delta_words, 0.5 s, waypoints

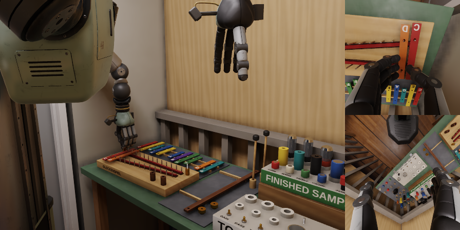R 131 65 679, 0 100 0, -4 0 100, 126, tips 0 -75 145, 23 74 147, 0 74 147, -23 74 147. L -219 437 1299, 0 100 0, -73 0 69, 13, tips 0 16 145, 23 -14 147, 0 -14 146, -23 -14 147. Base. Camera 531, -1 24 97, 100 3 0

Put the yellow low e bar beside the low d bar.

R up 1 tipaway 0 L right 92 up 6 away 168 tipaway 1 cw 3 close 1i500500500m500500500r500500500 B500500500
